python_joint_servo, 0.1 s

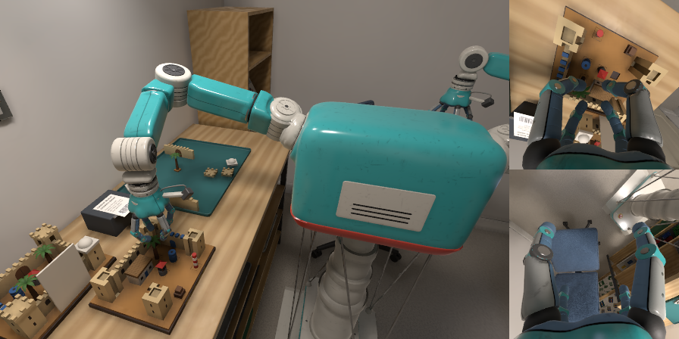R joints 94 75 -59 125 115 -98 -15, 344 -240 261, 0 0 -100, 0 100 0, 126, tips 0 -73 123, 72 0 123, 0 72 123, -72 0 123. L joints 116 111 75 109 76 77 49, -269 506 145, -1 -2 -100, -38 -92 2, 34, tips 0 24 122, 24 0 122, 0 -23 122, -24 0 122. Torso joints 371. Base. Camera -661 158 632, 81 22 -54, 27 -96 1
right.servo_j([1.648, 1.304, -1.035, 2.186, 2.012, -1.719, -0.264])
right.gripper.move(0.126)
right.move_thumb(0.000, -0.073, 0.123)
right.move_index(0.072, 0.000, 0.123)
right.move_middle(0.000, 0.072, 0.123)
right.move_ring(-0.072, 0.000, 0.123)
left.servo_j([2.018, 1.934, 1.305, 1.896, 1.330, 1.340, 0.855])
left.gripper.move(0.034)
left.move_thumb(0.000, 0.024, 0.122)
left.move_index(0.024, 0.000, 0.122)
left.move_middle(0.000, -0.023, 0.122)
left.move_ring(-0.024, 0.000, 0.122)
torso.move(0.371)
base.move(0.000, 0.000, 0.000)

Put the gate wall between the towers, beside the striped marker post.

left.servo_j([2.046, 1.744, 1.341, 1.995, 1.283, 1.293, 0.769])
left.gripper.move(0.028)
left.move_thumb(0.000, 0.023, 0.122)
left.move_index(0.023, 0.000, 0.121)
left.move_middle(0.000, -0.021, 0.121)
left.move_ring(-0.021, 0.000, 0.121)
